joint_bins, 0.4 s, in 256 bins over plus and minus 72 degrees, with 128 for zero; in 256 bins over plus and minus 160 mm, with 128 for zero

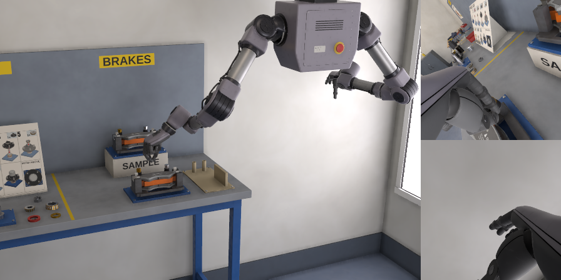R joints -28 35 127 -15 -45 53, 418 -400 1178, 42 -11 -90, 87 -22 43, 96, tips 15 -12 123, 26 105 124, 5 106 125, -16 106 122, -40 102 103. L joints -28 39 94 -7 -68 102, 268 599 987, 1 7 -100, -16 -98 -7, 0, tips 14 -42 123, 21 -52 126, 5 -51 125, -12 -41 60, -27 -39 54. Torso joints 714. Base. Camera -1845 1240 1783, 87 -38 -31, -39 -92 1

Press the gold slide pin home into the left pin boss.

128 128 128 128 128 128 255 128 128 128 128 128 128 128 128 128 128 128 128 128 128 128 132 110 132 112 122 122 0 128 128 128 128 128 128 128 128 128 128 128 128 128 128 128 128 128 128 128
